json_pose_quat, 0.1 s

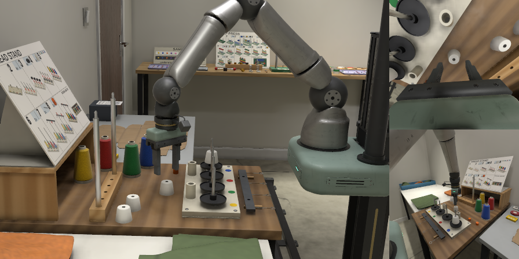R 527 179 877, -1 0 -100, 74 67 -1, 55. Camera 442 1478 1353, 1 -96 -27, -100 -1 2
{"arm": {"position": [0.527, 0.179, 0.877], "rotation": [0.002, -0.403, -0.915, 0.003], "gripper": 0.055}}

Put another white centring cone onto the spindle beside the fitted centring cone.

{"arm": {"position": [0.527, 0.179, 0.851], "rotation": [0.002, -0.404, -0.915, 0.002]}}
